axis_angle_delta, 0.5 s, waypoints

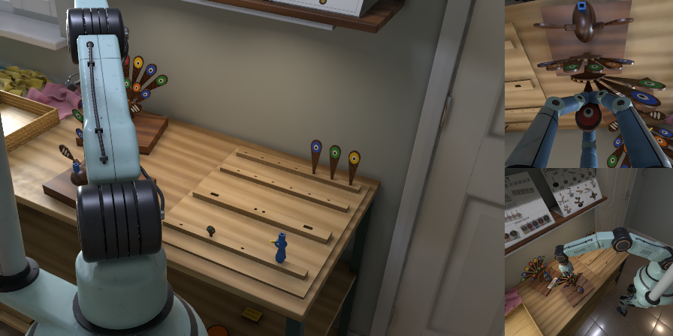R 472 468 222, 4 -3 -100, 60 80 0, 0, tips 0 -6 145, 6 3 145, -9 6 145. Base. Camera -489 -472 919, 74 38 -56, 47 -88 3

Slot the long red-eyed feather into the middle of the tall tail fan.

position: 0.0 0.0 0.0; gripper: 2.3; thumb: 0.0 -1.6 0.1; index: 1.4 0.8 0.1; middle: -1.5 0.8 0.1
base: 0.0 0.0 0.0
